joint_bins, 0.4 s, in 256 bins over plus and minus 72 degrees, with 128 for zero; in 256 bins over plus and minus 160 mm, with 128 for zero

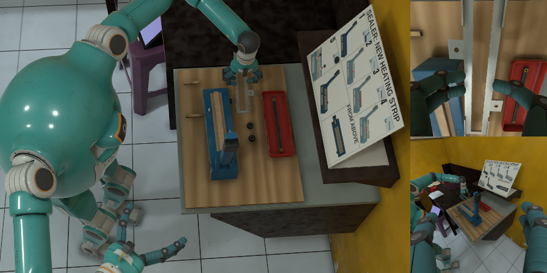R joints 52 72 21 97 131 -87 66, 412 -277 547, 24 93 -30, 97 -26 -4, 126, tips 0 -75 146, 12 74 147, -12 74 147. L joints 45 86 -39 101 -93 83 48, 421 437 117, -2 0 -100, 93 36 -2, 37, tips 0 28 130, 12 -26 131, -12 -26 131. Torso joints 462. Base. Camera 634 -633 1816, -14 43 -89, 94 34 2

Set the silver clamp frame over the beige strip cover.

128 128 128 128 128 128 128 255 128 128 128 128 128 128 128 128 128 137 114 124 144 119 137 161 44 128 128 128 128 128 128 128 128 128 128 128 128 128
